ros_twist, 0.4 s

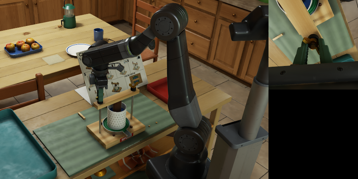R 443 232 253, 0 0 -100, -98 18 0, 20. Base. Camera -659 626 1044, 75 -38 -54, -42 -91 6

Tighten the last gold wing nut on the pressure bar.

twist: {linear: {x: 0.000, y: 0.000, z: 0.000}, angular: {x: 0.00, y: 0.00, z: -0.01}}
gripper: {position: 0.017}
cmd_vel: {linear: {x: 0.000, y: 0.000}, angular: {z: 0.000}}
